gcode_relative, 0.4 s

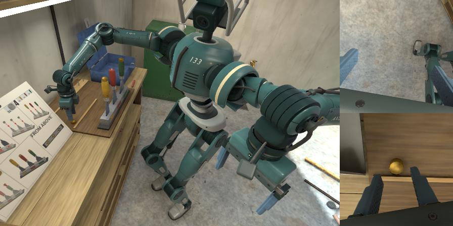R 536 -293 825, 0 0 -100, -42 -91 0, 42. L 310 471 1123, 0 0 -100, 0 -100 0, 110. Base. Camera 608 551 1481, -50 -61 -61, -83 55 13

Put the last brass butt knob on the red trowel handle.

T1 G91 G1 X0.0 Y0.3 Z-4.0 A0.1 B0.1 C0.2 S42.3
